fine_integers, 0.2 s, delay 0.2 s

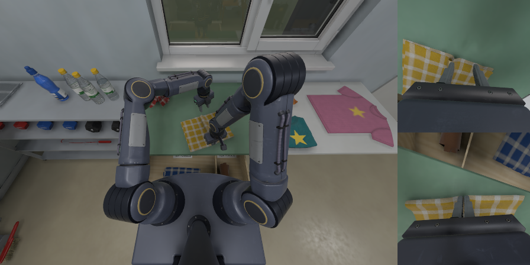R 371 -85 779, 5 2 -100, -40 92 0, 3. L 585 -35 835, 4 -6 -100, 58 -81 7, 44. Base. Head 0 60. Camera 40 0 1481, 50 0 -87, 0 -100 0
37059,-8491,77890,-6272,30260,113,341,58540,-3512,83540,29234,9400,320,4366,0,0,0,3,10504

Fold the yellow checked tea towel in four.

37058,-8485,77892,-6271,30259,104,190,57872,-1178,83612,30448,6703,-519,4366,-21,-3,0,3,10501
